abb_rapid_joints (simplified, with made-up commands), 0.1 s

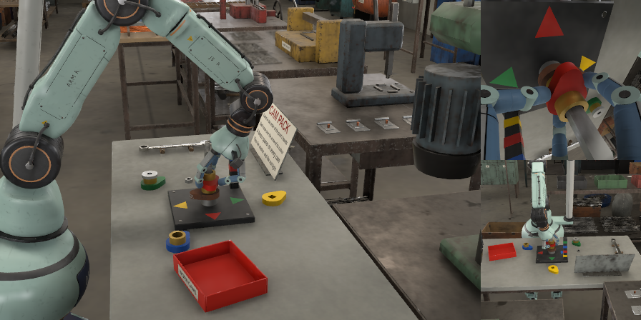R joints -2 17 106 14 69 -156, 351 70 82, -38 21 -90, -79 44 43, 45, tips 0 -21 134, 33 17 151, -30 15 150. Torso joints 162. Base. Camera 186 -1155 640, 17 91 -38, 98 -19 0
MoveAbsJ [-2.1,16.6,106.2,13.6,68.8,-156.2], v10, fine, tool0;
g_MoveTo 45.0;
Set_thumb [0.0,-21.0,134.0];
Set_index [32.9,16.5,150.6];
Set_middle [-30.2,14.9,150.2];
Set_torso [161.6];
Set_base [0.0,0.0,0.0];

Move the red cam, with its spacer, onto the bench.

MoveAbsJ [-2.1,14.2,104.7,13.3,72.6,-155.1], v150, fine, tool0;
g_MoveTo 30.3;
Set_thumb [0.0,-17.7,132.8];
Set_index [18.1,10.7,147.1];
Set_middle [-15.7,9.6,146.4];
